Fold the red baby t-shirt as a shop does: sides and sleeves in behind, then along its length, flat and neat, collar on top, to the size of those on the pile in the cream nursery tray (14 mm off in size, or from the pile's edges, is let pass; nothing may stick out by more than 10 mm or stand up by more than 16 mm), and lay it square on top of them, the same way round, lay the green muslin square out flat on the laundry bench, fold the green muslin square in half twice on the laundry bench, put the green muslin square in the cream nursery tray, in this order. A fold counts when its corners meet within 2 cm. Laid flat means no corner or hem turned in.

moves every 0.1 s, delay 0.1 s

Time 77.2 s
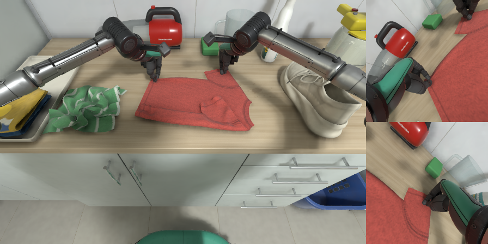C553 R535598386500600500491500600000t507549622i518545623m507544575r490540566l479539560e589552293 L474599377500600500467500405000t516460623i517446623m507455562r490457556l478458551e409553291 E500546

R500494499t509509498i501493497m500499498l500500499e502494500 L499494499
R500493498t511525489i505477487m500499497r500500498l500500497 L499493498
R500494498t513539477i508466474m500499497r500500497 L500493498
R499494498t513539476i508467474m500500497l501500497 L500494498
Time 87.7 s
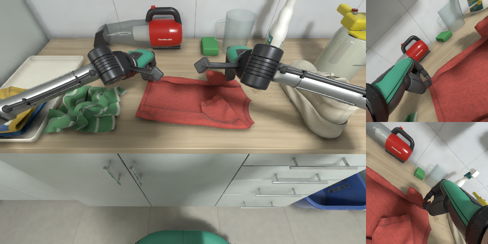C553 R533583359503593536508464593000t514540623i516555624m507545563r490543556l478541551e606551279 L472593371509594534476535410000t516460623i517446624m507455562r490457556l478458551e396559279 E500546

R498505486505503499500 L499501494505499499500
R498505487505503499500 L499500495505499499500
R498505488504503499500 L500501495505499498500
R498505490504502500500 L500501496504499499500e497501495
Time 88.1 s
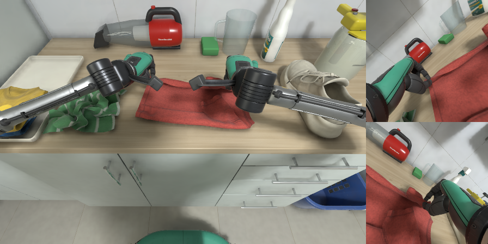C553 R532585353506590543512457590000t514540623i516555624m507545563r490543556l478541551e607554278 L472593369510591541478543412000t516460623i517446624m507455562r490457556l478458551e394561275 E500546

R498506491503502500500 L499501497503499499500
R499506492503502499500 L500501497503500499500
R499507492503502499500 L500502497503500499500
R499507493502502500500 L499502497
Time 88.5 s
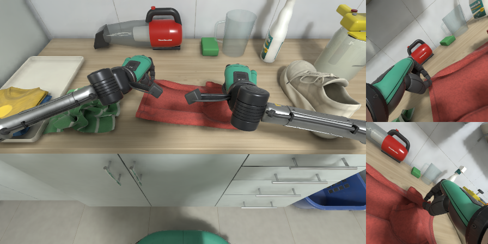C552 R532588350508588547514452587000t514540623i516555624m507545563r490543556l478541551e606557277 L472594368511588546479548415000t516460623i517446624m507455562r490457556l478458551e393562273 E500546

R499507494502502500500 L499501497502499500500
R499507495502502499500 L500501498503499500500
R500506495502501499500 L500501498
R500505496502501500500 L500501498502500499500
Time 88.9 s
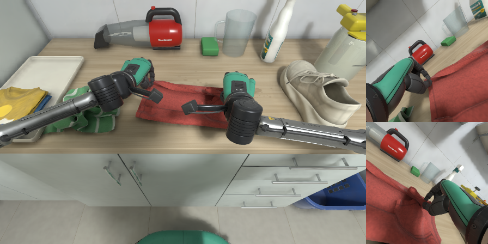C552 R531591347510586550517449585000t514540623i516555624m507545563r490543556l478541551e605560277 L472594367511586550480551416000t516460622i517446624m507455562r490457556l478458551e393564272 E500546

R500505497502501500500 L500501499502500499500
L500501499
hold
hold
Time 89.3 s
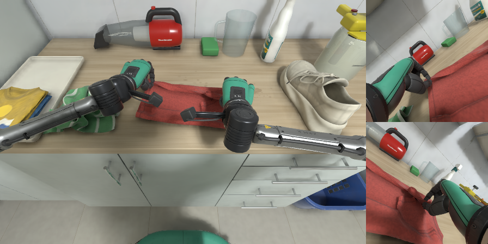C552 R531593346511585552517447583000t514540623i516555624m507545563r490543556l478541551e605561276 L472595367512585552481553417000t516460622i517446624m507455562r490457556l478458551e392565271 E500546

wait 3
R499500498 L500499499
R499500496 L500500497
R499500494 L499500496
R500500494 L499500496
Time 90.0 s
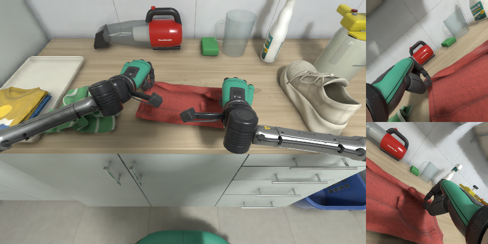C552 R531593345511585552517447583000t514540623i516555624m507545563r490543556l478541551e605561276 L472595366512585552481553417000t516460622i517446624m507455562r490457556l478458551e392565270 E500546

R500500494 L499500496
R499500494 L499501496
R499500494 L500501496
R499500495 L500500496
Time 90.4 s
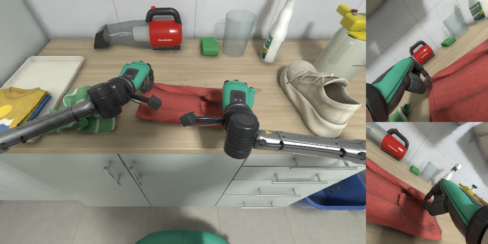C552 R531593343511585552517447583000t514540623i516555624m507545563r490543556l478541551e605562275 L471595365512585552481553417000t516460622i517446624m507455562r490457556l478458551e391565269 E500546

hold
hold
hold
R500499499496500501500t503514495i503486495e500495503 L500500500496500501500t504469484i506529483
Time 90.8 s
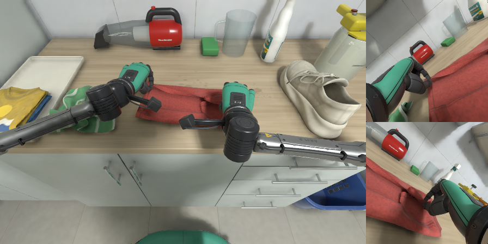C552 R531593341511585552517447583000t514540623i516555624m507545563r490543556l478541551e605562275 L471595364512585552481553417000t516460622i517446624m507455562r490457556l478458551e391565269 E500546

R500499499492500502500 L500499499492500502500t503472487i505526486
R500499499490500502500t502509497i501491497m500500502r500499502l500499501 L500499499490500502500t502480491i503519491m500500502r500501502l500501501
R500499499490500502500t500501499i498500499m500499506r500499504l501499503 L500499499490500503500t501495498i501505498m500501504r500501503l501501503
R500498499490500502500t500494501i497507501m500499510r500498508l501498507 L499499499490500503500t499507501i498494501m500501507r500502508l501502507
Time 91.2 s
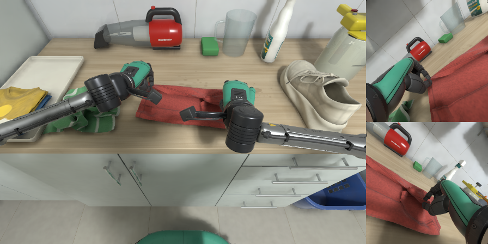C552 R530593340508591542519457589000t515539623i517555625m507545564r490542557l478541552e605560276 L471595363510590541480543412000t516460623i518446624m507455563r490458557l478458551e391562271 E500546

R500498499490500502500i499506501l501499505 L499499498490500502500t498507502i497493502m500500506r500501505l500502504
R500499499490500502500t501490501i499509501 L500498498490500502500t499512502i497488502m500500504
R500499499490500502500t500495500i499503500m499500502r500500502l500500502 L500498499490500503500t499506501i499495501m500500502r500500502l500500502
R500498499490500502500t500494500i499505500m499500502r500500502 L500498499490500503500t500506500i500495500m500500502
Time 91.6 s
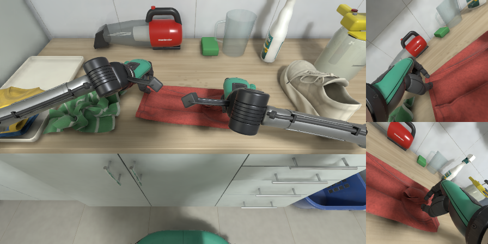C552 R530593340506596528520472594006t515531624i515563625m507544573r490540564l479539557e605559277 L471595362507596527479528406008t515469625i515437626m507456570r490459562l478461556e393559275 E500546

R500498499491500502500l500500502 L500498499491500502500m500500502r500500502
R500496499494500501500i500503500 L500496500494500501500m500500502r500500502l501500501
R500494500 L500494500
R500492500 L499493500m500500502e499494502
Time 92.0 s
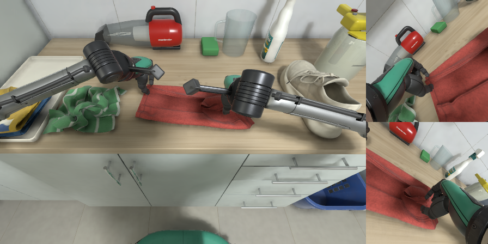C552 R530592339503599517520483596012t515528624i515566625m506544575r490540566l478539559e605557278 L471594361504599517478517404013t515473624i515434626m507456573r490459565l479460559e395557278 E500546

R500492500 L499492500l500501501
R500491500 L500491500m500501501
R500491500 L500491500
R500491501498499500500 L500490501499500501500
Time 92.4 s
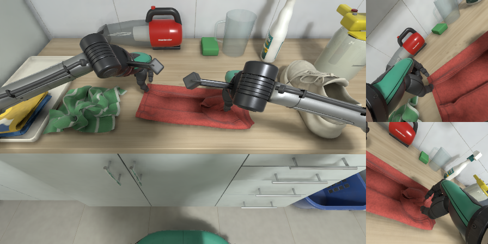C552 R530588339503598517520483596012t515527624i515566625m506544575r490540566l478539559e605556279 L471591361504599517478517404013t515473624i515434626m507456574r490459566l478461560e394555279 E500546

R500491503496497500500 L500490504497500501500
R501491507495495501500e502490502 L501491508495500501500
R502491511495495501500 L502492510494500501500
R502491514495495501500 L503491513495500502500
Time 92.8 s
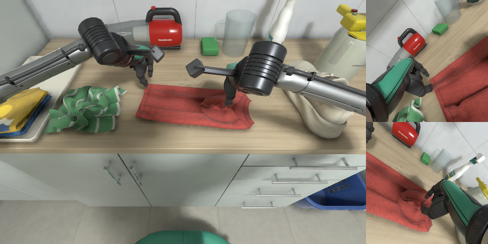C552 R531585341502599511515489598012t515527624i515566625m506544575r490540566l478539559e605554280 L471587363503599511478512403013t515473624i515434626m507457574r490459566l478461560e396554282 E500546

R502492515495495501500 L503492515495500502500
R503493516495496501500 L502493516495500501500
R503494516496496501500 L502494516496500501500
R502495514497497501500 L502495514497500501500
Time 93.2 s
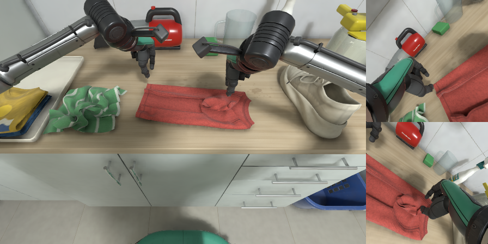C552 R531581347500600503508497600012t515527624i515566625m506544575r490540566l478539559e604551282 L472584369501600503478503403013t515473624i515434626m507457574r490459566l478461560e402551288 E500546

R502496512497497500500 L502495512498500501500
R501497507 L501497507
L500499502500500500500
hold
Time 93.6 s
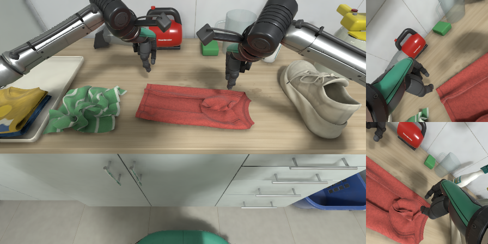C552 R532580351500600500505500600012t515527624i515566625m506544575r490540566l478539559e603550283 L473582374500600500478500403013t515473624i515434626m507457574r490459566l478461560e407550291 E500546

hold
hold
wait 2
R501501500
hold
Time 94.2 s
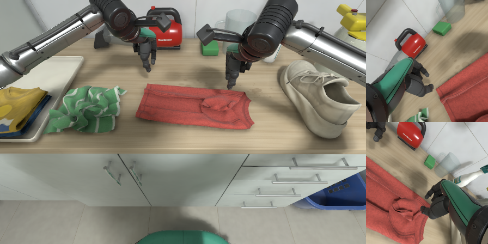C552 R532580351500600500505500600012t515527624i515566625m506544575r490540566l478539559e603550283 L473582374500600500478500403013t515473624i515434626m507457574r490459566l478461560e407550291 E500546

hold
hold
R500503500499502500500t500503500i500497500m500500499 L501502498498499500500t500499500i499501500
R499506501498503500500t501509498i501492498m500500498r500500498l501500499 L502505496t500497500i500503500
R499508502497503501500t500503500i500497500m500500499r501500500l501500500 L503508495497498501500t501493498i501507498
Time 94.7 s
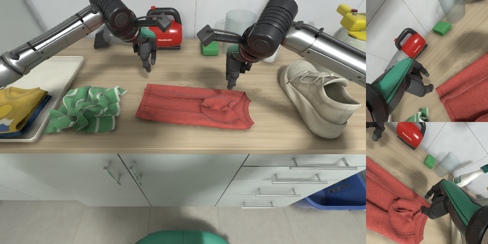C552 R532581351500600500506500600012t515528624i515565625m506544575r490540566l478539559e603551283 L473583373500600499478499402013t515473624i515434626m507457574r490459566l478461560e407550291 E500546

R500510502496504501500t501511497i501490497m500500498r500500499l500500499 L503509494496498501500t500498500i500504500
R499511502496505500500t499497501i499502501m500500501r500500501l500500501 L504509494496498501500t500496499i500506499
R499511502496506500500t500502499i500497499 L504510493496498501500t501487496i502514495m500500497r500500498l501499498
R500511501495506501500t501513496i502487495m500500499r500500498l500500499 L503510494495497501500t500498500i500502500m499500500r500501500l501500500
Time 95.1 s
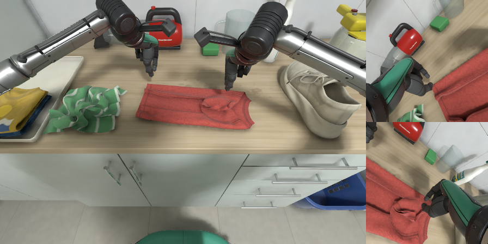C552 R532585352499600494512506599000t516536623i516557624m506544573r490540565l479539559e600552285 L474587371499600494481494402006t515469624i515439625m507457574r490459566l478461560e408551292 E500546

R499511501495506501500t500501501i500498501m500500501r500500501l501500500 L503510494495497501500t500500501i500499501
R500510501496505500500r500500501 L502510495495497501500t499503503l500500501
R500509501496505500500t499497501i499504501l500500501 L501509495496498501500t500499501i500499501r500500501
R500509500t501512496i502489495m500500498r500500498l500500498 L500508496t501493498i501508498m500500499r500499500l500500499e500499500
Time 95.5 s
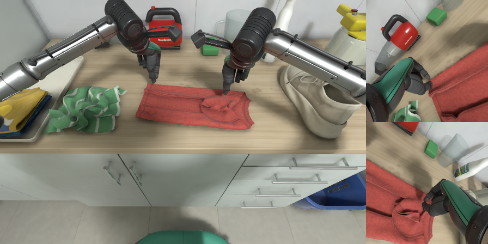C552 R532590352497599487521513597000t515537623i516556625m506544574r490540566l479539559e598554286 L475591368498599487485487402000t515465624i516443625m506457574r490460566l479461559e411552293 E500546

R500508500t500500501i500500501m501500500r500499500l500499500 L500508496499500500500t500499500i500501500m500500501l500500501
R500507499t501505499i501496499m500500499r500500499l500500499 L500506497l500500501
R500506499t500498501i500502501m500500497r500500497l500500498 L500507497i499496501m500500501
R500506499t500497501i500503501m500500501r500500501l500500501 L500506498
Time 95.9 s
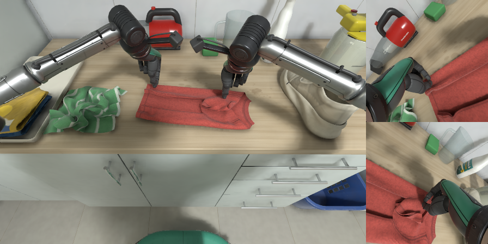C552 R531594353497599485523515596000t515539623i517554625m507544574r490540565l479539559e597555286 L476595366498599484486484402000t515463624i516445625m506457574r490459566l479461560e410553292 E500546

R500505499 L499505498
R500504498i499503501m500500502r500500502 L499504498l500500499
hold
R500501499 L500501499
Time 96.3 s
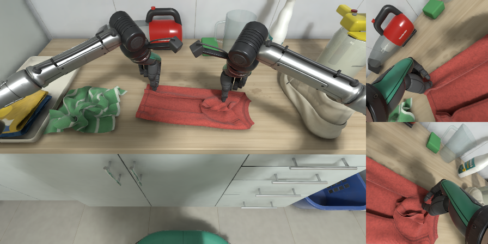C552 R531596352497599485523515596000t515537624i516557626m507544574r490540566l479539560e597556286 L475597365498599484486484402000t515464625i516444625m506457575r490459566l478461560e410554292 E500546

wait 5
R500499500
hold
hold
hold
L500501500
R500501500
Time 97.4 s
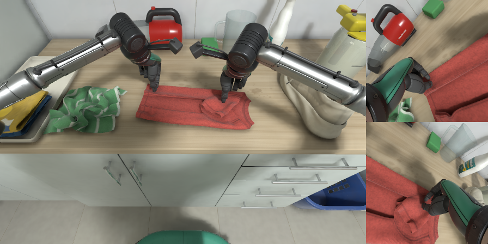C552 R531597352497599485523515596000t515537624i516557625m506544574r490540566l479539560e597557286 L475598365498599484486484402000t515464625i516444625m506457575r490459566l478461559e410554292 E500546

hold
hold
Li500499501
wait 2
R500501499 L500501500
L500502500
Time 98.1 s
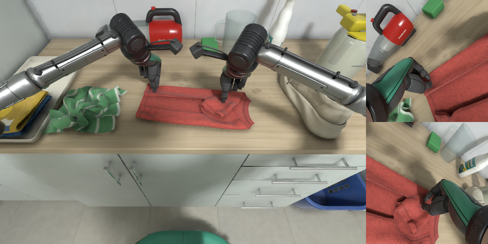C552 R531597352497599485523515596000t515537624i516557625m506544574r490540566l479539560e597557286 L475598365498599485486484402000t515464625i516444626m506457575r490459566l478461559e410554292 E500546

R500501500 Li499498500
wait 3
R500500500 Li499497501
R500501500
hold
hold
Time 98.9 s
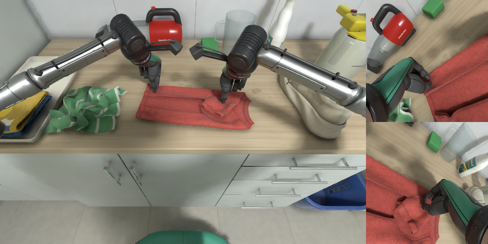C552 R531597352497599485523515596000t515537624i516557625m506544574r490540566l479539560e597557286 L475598366498599485486484402000t515464625i516444625m506457575r490459566l478461559e410555292 E500546

hold
Li499497501
R500501500
Li499496500
R500502500
Re501497501
